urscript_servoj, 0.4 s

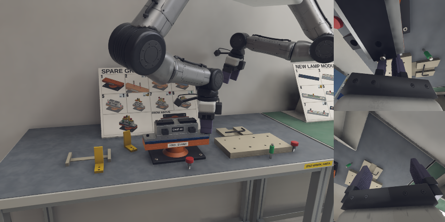R joints -40 0 0 140 -1 -87 0, 188 -233 209, 23 0 -97, 0 -100 0, 94. L joints 21 39 -103 118 14 -77 -60, 114 136 89, -1 0 -100, 39 -92 -1, 16. Torso joints 652. Base. Camera -242 880 392, 55 -78 -28, -82 -58 0
servoj([-0.6972, -0.0075, -0.0019, 2.4393, -0.0090, -1.5145, -0.0035]) # right
rq_move(0) # right
servoj([0.3732, 0.6732, -1.7966, 2.0580, 0.2421, -1.3393, -1.0474]) # left
rq_move(212) # left
set_torso([0.652])
set_base([0.000, 0.000, 0.0000])

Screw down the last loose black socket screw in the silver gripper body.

servoj([-0.6973, -0.0079, -0.0025, 2.4401, -0.0099, -1.5150, -0.0034]) # right
servoj([0.1370, 0.6661, -1.4847, 2.0468, 0.1966, -1.3998, -0.3094]) # left
